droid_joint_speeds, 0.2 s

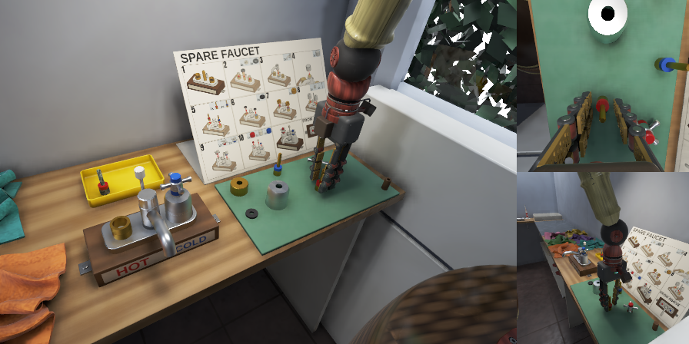R joints 4 28 42 87 0 23 -115, 565 -33 906, 0 0 -100, 93 36 0, 33. Torso joints 380. Camera 57 256 1350, 76 -20 -62, -19 -98 9

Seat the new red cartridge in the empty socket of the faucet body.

[0.00, 0.02, 0.00, -0.01, 0.00, 0.00, 0.00, 0.90, 0.000]
